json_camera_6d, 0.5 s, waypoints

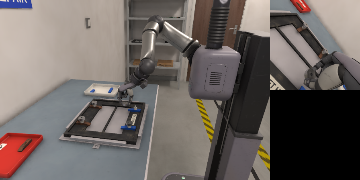R -46 61 857, 0 92 40, -99 -6 15, 10, tips 13 23 104, 13 54 105, 6 37 54, -8 34 49. Base. Camera 458, 0 -92 -40
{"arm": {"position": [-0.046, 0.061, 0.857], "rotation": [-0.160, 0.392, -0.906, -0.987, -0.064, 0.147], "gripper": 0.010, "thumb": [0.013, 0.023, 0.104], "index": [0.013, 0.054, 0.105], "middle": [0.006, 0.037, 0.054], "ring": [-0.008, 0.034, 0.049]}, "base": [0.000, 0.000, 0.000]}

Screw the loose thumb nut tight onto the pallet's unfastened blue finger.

{"arm": {"position": [0.000, 0.045, 0.872], "rotation": [0.228, 0.386, -0.894, -0.974, 0.089, -0.210], "gripper": 0.000, "thumb": [0.014, 0.040, 0.099], "index": [0.015, 0.038, 0.099], "middle": [0.006, 0.038, 0.052], "ring": [-0.008, 0.036, 0.047]}, "base": [0.000, 0.000, 0.000]}
